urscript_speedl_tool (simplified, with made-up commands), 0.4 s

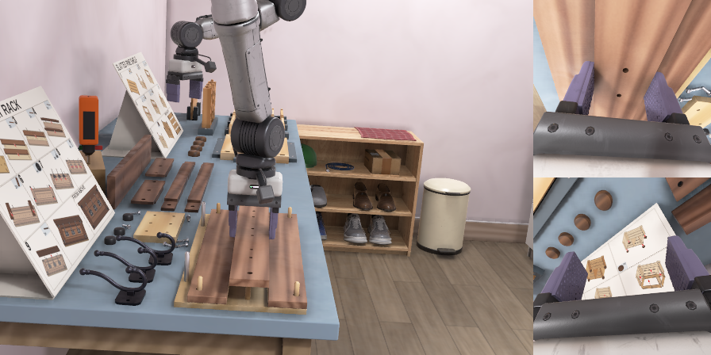R -218 283 1949, 0 100 0, -50 0 -87, 94. L -1 405 1172, 0 100 -1, -100 0 0, 59. Base. Camera 462, 2 25 97, 100 -6 0

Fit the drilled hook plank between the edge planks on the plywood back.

right: speedl(in_tool([0.000, 0.000, 0.000, 0.00, 0.00, 0.00]), a=5)
right: rq_move(0)
left: speedl(in_tool([0.001, 0.000, 0.021, -0.01, -0.02, 0.00]), a=5)
left: rq_move(120)
set_base([0.000, 0.000, 0.000])
